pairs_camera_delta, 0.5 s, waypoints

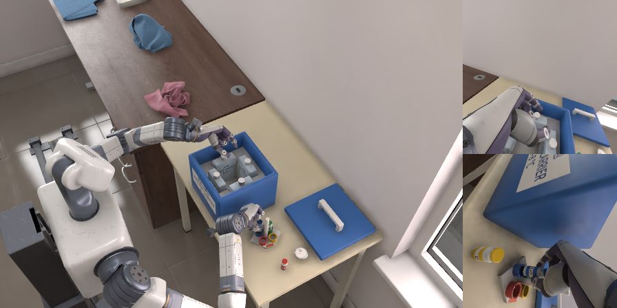R 99 258 1710, 60 52 61, 1 -77 64, 8, tips 15 31 124, 15 62 125, 7 45 62, -10 43 56, -22 42 51. L -2 -17 1660, 66 71 24, -51 66 -55, 20, tips 15 -22 124, 15 -71 125, 6 -43 74, -10 -41 66, -21 -39 59. Base. Camera 1557, -1 -64 -77

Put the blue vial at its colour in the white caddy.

R: position x=+2 y=+19 z=+21 rotation rx=+0.1 ry=-0.4 rz=+0.3 grip=-8 thumb thumb_x=+1 thumb_y=+14 thumb_z=-4 index index_x=+2 index_y=-14 index_z=-4 middle middle_x=+0 middle_y=+0 middle_z=+0 ring ring_x=+0 ring_y=+0 ring_z=+0 little little_x=+0 little_y=+0 little_z=+0 | L: position x=+0 y=+0 z=+0 grip=+1 thumb thumb_x=+1 thumb_y=+0 thumb_z=+0 index index_x=+0 index_y=+0 index_z=+0 middle middle_x=+0 middle_y=+0 middle_z=+0 ring ring_x=+0 ring_y=+0 ring_z=-1 little little_x=+0 little_y=-1 little_z=-1 | base forward=+0 left=+0 turn_left=+0.0
